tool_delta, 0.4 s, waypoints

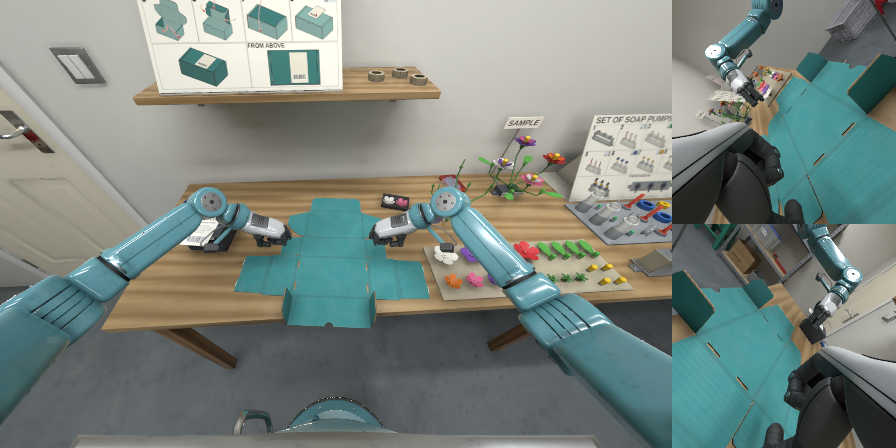R 129 519 388, -10 98 18, -99 -11 2, 7, tips 16 17 106, 20 35 72, 6 44 74. L -160 519 387, 10 98 18, -99 11 -2, 7, tips 16 -17 107, 20 -35 72, 6 -43 74. Base. Head 0 48. Camera 585, 0 74 67, 100 0 0

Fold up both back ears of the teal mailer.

R474493510500498495501t500500500i500500501m500500500 L473508510500497505501t500500500i500500500m500500500 B500500500 E500499
